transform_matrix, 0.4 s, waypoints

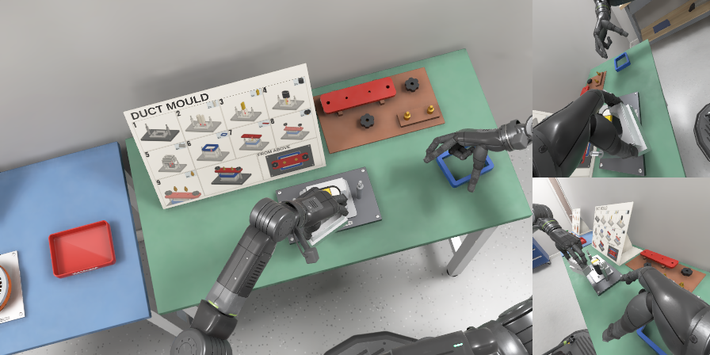R 385 -364 141, -25 70 -67, 94 34 0, 96, tips 15 -11 123, 24 103 125, 6 105 125, -10 40 66, -22 39 60. L 433 -66 117, -4 -3 -100, -12 99 -3, 85, tips 15 3 125, 23 -97 126, 6 -96 126, -10 -43 56, -22 -42 51. Base. Camera 45 136 1641, 34 -9 -94, -49 -87 -10
right matrix: -0.232 0.939 -0.253 0.385 0.628 0.343 0.699 -0.364 0.743 0.003 -0.669 0.141; gripper: 0.096; thumb: 0.015 -0.011 0.123; index: 0.024 0.103 0.125; middle: 0.006 0.105 0.125; ring: -0.010 0.040 0.066; little: -0.022 0.039 0.060
left matrix: -0.992 -0.119 -0.043 0.433 -0.117 0.993 -0.031 -0.066 0.047 -0.026 -0.999 0.117; gripper: 0.085; thumb: 0.015 0.003 0.125; index: 0.023 -0.097 0.126; middle: 0.006 -0.096 0.126; ring: -0.010 -0.043 0.056; little: -0.022 -0.042 0.051
base: 0.000 0.000 0.000

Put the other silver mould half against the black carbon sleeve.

right matrix: -0.232 0.939 -0.253 0.385 0.627 0.343 0.699 -0.364 0.743 0.003 -0.669 0.141; thumb: 0.016 -0.012 0.123; index: 0.024 0.105 0.125; ring: -0.010 0.040 0.065
left matrix: -0.979 0.198 -0.057 0.457 0.200 0.979 -0.028 -0.099 0.051 -0.038 -0.998 0.110; gripper: 0.070; thumb: 0.016 -0.034 0.124; index: 0.023 -0.083 0.128; middle: 0.005 -0.073 0.123
